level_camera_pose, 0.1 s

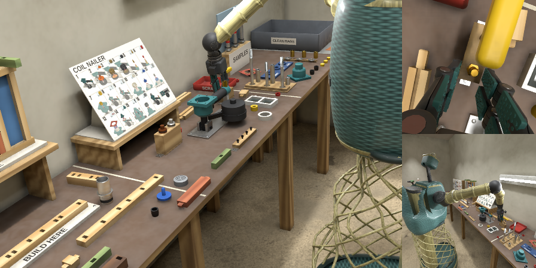R 22 767 2156, 10 98 18, 87 0 -49, 34. Base. Camera 845, -4 42 91, 100 9 0
R505692789510598518587500451034 B500500500

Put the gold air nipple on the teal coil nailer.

R505692789510598518587500451000
